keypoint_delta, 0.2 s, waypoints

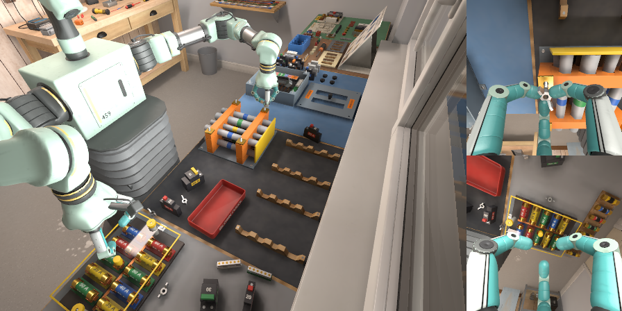R -272 481 258, 0 100 0, -62 0 -79, 42, tips 0 -29 133, 25 14 132, -25 14 133. L 114 598 910, 0 100 0, 2 0 -100, 13, tips 0 17 132, 11 -6 132, -12 -7 132. Base. Camera 1492, -3 70 71, 100 4 0

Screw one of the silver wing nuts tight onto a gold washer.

R500500500498500497503500504t500500500i500500500m500500500 L500500498499499513500499488t500495497i492504495m506505495 B500500500
